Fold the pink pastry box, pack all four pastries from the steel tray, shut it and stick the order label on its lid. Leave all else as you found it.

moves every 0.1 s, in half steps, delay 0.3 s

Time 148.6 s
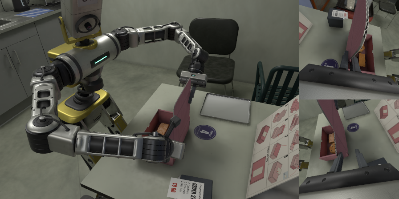C535 R514647393530567568591500459040e426602362 L532647452469567432409500542007e526605557

R506500562e511488503 Le500502500
R517500562
R525498556500502500493
R525498541
R521500527500500500483
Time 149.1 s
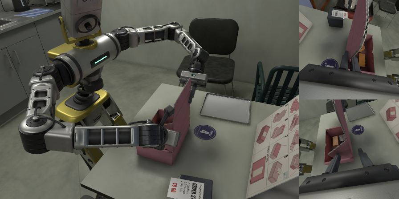C535 R511648406530567568591500459055e424600362 L533647452469567432409500542007e526605557

R512500516
R504500507
hold
hold
hold
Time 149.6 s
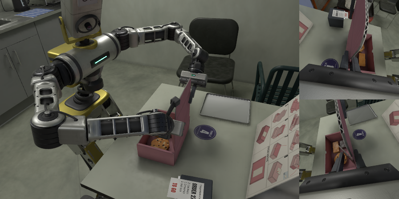C535 R516647415530567568591500460031e430599364 L533647452470567432409500541007e526605557

R500500500500502500469
hold
hold
hold
hold
hold
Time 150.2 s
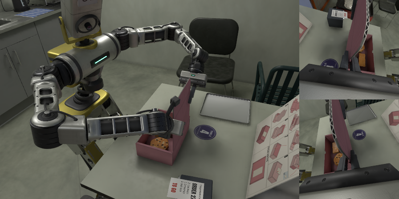C535 R516647416531567567591500459011e430599364 L532647452469567432409500542007e526605557

R504500495501498498532
R502500486501496498540
R490500465500498500540
R476500447500500500512
R470494434
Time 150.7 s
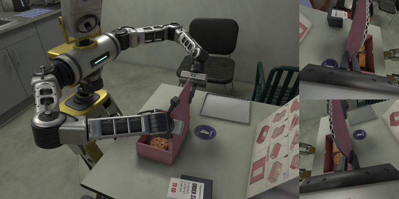C535 R517647415529567568592500461028e430599364 L532647452469567432409500541007e526605557

R474482434500500500503
R511460445499500502500
R548442460497500503504
R566434495491498510500e577454536
R567436529485498516504
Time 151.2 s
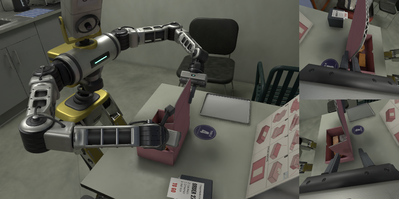C535 R511645400529567568592500461058e424600361 L532647452470567432409500541007e526605557

R563442553480500519500
R558450564480500519500
R552464576486500512500
R547480587492500506503
R542492594
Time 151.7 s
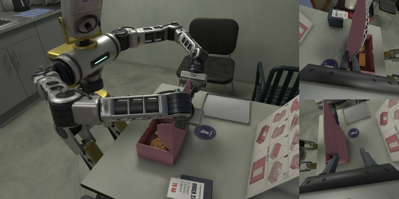C535 R528628404520577560592507462066e443589372 L532647452470567432409500541007e526605557

R541496600
R538498601500500500500
R534500594499500502500
R503502566502500507500e518492531
R471504535507500512500e495494494
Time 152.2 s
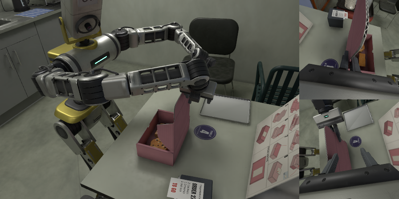C535 R540624429516581556592509462069e458584388 L532647452470567432409500541007e526605557

R453516517511500520500e489504480
R451534518513500527503
R457550518512500531503
R464560516510498528500
R467560513506498516500
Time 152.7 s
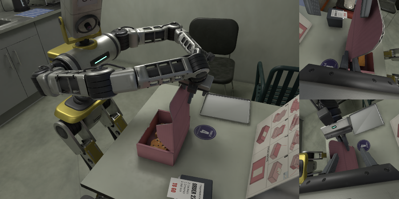C535 R536626442507580560590521462069e462584393 L532647452469567433409501542007e526605557

R469554514
R481548509
R498542501
R505530497
hold
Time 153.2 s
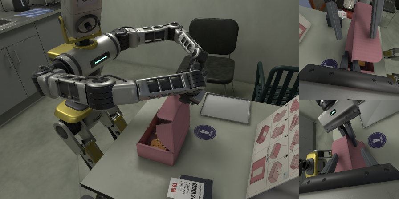C535 R527638446494575566585538464071e462591390 L532647452469567433410501543007e526605557

hold
hold
L506498502500496500529
L512496510500494500540
L525500541502494501540
L536508567502498501486
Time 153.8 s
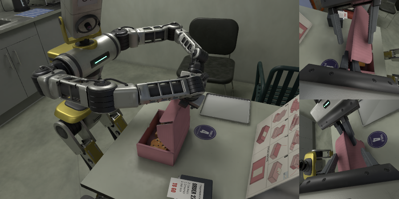C535 R528642446494575565585538464071e462593390 L532647452469567432409500542007e526605557

L548530554
R499506498497500497500 L551550518500500500463
R483512501492500485500 L534570479
R464520508487500473500 L511586457e519530451
R450526512485500466500e449466449 L490592445500500500500e518532447
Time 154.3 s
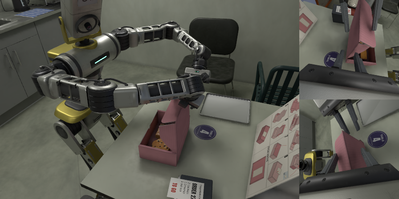C535 R527642446494576565585538464071e462593390 L540650462472567432408500539030e523606564

R447536515485500466500 L479588446
R451542517485500466500 L477574458
R458546514485500466500 L479556473
R464546514485498466500 L478530491
R469546512486498469500 L474510505
